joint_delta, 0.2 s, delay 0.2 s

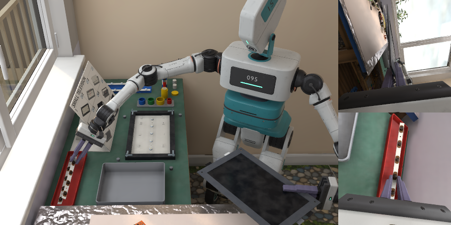R joints 82 50 -93 45 -114 50 -26, 684 -606 790, 49 -38 -78, 38 -71 59, 16. L joints 25 41 -2 70 -53 82 -172, 546 278 897, 34 -94 0, 0 0 100, 7. Torso joints 249. Base. Camera 1617 361 1949, -72 -38 -58, -46 89 -1

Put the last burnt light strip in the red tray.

R474491499483500472506484 L498494504496508502493493 B500500500
